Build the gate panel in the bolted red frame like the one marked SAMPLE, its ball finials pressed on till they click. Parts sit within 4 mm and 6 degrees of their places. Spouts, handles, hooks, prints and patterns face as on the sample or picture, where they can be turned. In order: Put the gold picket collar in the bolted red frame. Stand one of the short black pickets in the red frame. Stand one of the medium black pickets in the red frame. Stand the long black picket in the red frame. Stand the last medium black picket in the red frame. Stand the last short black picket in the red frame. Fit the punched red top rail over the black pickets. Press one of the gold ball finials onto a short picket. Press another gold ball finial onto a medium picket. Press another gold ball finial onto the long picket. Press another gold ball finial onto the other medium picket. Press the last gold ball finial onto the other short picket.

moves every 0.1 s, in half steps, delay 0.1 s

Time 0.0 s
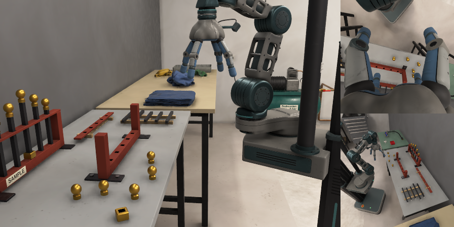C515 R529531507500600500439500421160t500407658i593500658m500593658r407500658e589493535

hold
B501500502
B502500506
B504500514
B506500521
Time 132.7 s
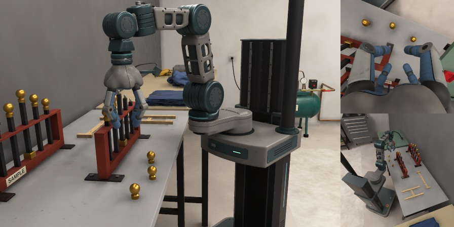C515 R467562466500600501444501417055t500463657i537500657m500537657r464500658e518492516

R521584434
R516592444
R511590462
R506580478
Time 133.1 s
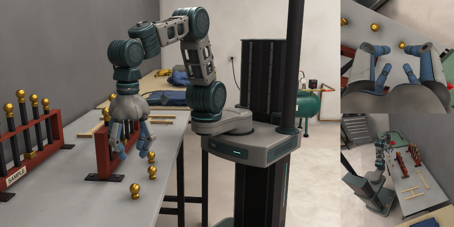C515 R471580451500600501448501414055t500463657i537500657m500537657r464500658e515495505

R502560490
R502542496497498500500
R500522500
R499506501500500500500
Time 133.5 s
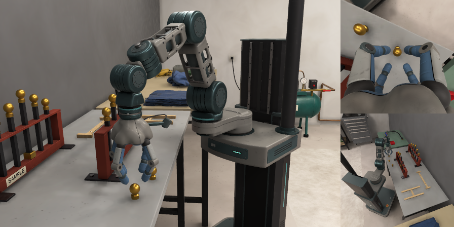C515 R472594448500600500448500414055t500463657i537500657m500537657r464500658e512497499

hold
hold
hold
R500514500t500504500i495500500m500496500r505500500
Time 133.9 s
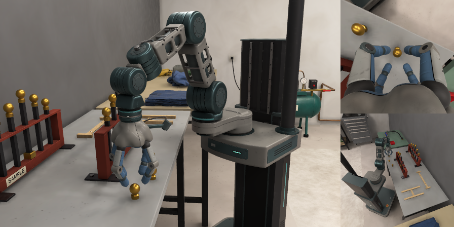C515 R472595448500600500449500414055t500463657i537500657m500537657r464500658e512498499

R500528500
R500536500t500505500i495500500m500496500r506500500
R500534500t500505500i495500500m500496500r505500500
R500526500t500504500i495500500m500496500r505500500
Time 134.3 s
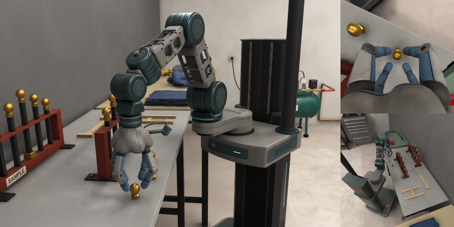C515 R472599448500600500448500414047t500468657i532500657m500534657r468500658e511499497

R500518500t500505500i495500500m500496500r505500500
R500508500t500505500i495500500m500496500r505500500
Rt500505500i495500500m500496500r505500500
Rt500505500i495500500m500496500r505500500
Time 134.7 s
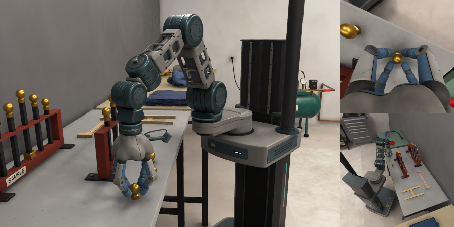C515 R472604448500600500448500414036t500474657i527500657m500529657r474500658e510500496

Rt500505500i495500500m500496500r505500500
Rt500499500i495500500m500496500r501500500
Ri500500499m500496500
Ri500500499m500496500
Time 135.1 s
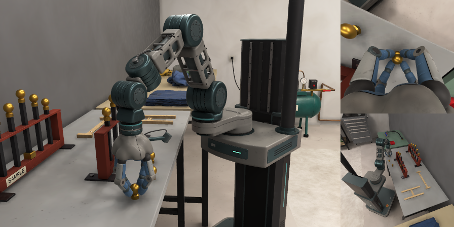C515 R472603448500600500448500414028t500477658i523500658m500524657r477500658e510500496

Rt500501500i498500499m500501500r503500499
R500496500t500512495i481500492m500485493r519500491
R499478501t500522489i467500481m500470482r533500480
R500456503t500527483i458500470m500460472r542500469
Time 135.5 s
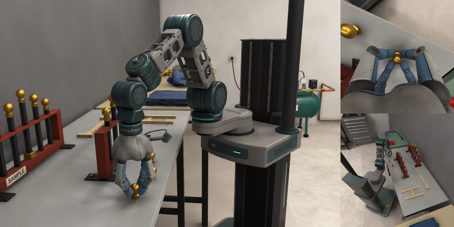C515 R472603448500600500448500414025t500478657i521500657m500522657r478500658e510500496

R500432511
R496416523m500462472
R493408539500504500500t500525485
R492408554500508500500
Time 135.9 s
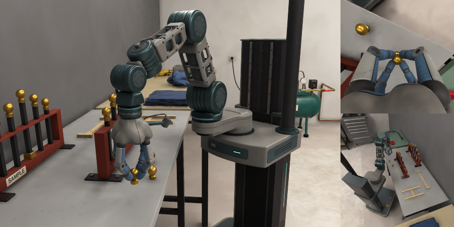C515 R472591450500600500449500414022t500480656i520500657m500520656r480500657e513496502

R491414566500510500500
R488422575501512499500
R486430582501514499500
R487434586501514499500
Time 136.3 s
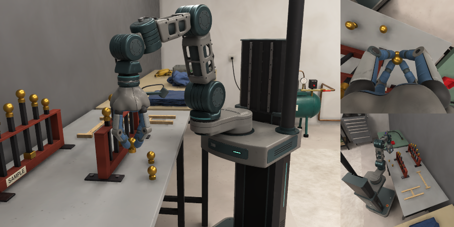C515 R470572463499600500443499418022t500480656i520500657m500520656r480500657e519492515

R487436589501514499500
R484436589501514499500
R483438587500514500500
R483438587500516500500
